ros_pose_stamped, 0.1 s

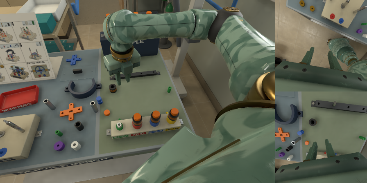R 438 -223 978, 7 2 -100, -17 -98 -4, 27. L 399 366 1082, 0 0 -100, -35 -94 0, 47. Base. Head -39 52. Camera 128 -47 1357, 48 -38 -79, -63 -78 0
right_pose: {position: {x: 0.4377, y: -0.2231, z: 0.9780}, orientation: {x: -0.995, y: 0.088, z: -0.035, w: 0.015}}
right_gripper: {position: 0.0267}
left_pose: {position: {x: 0.3986, y: 0.3659, z: 1.0824}, orientation: {x: 0.984, y: -0.175, z: -0.001, w: 0.002}}
left_gripper: {position: 0.0470}
base: {forward: 0.0000, left: 0.0000, turn_left: 0.000}
head: {pan: -0.676, tilt: 0.908}

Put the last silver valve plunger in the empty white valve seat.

right_pose: {position: {x: 0.4750, y: -0.2587, z: 0.9606}, orientation: {x: -0.990, y: 0.140, z: -0.027, w: 0.008}}
left_pose: {position: {x: 0.3987, y: 0.3657, z: 1.0824}, orientation: {x: 0.984, y: -0.175, z: -0.001, w: 0.002}}
base: {forward: 0.0000, left: -0.0001, turn_left: 0.000}
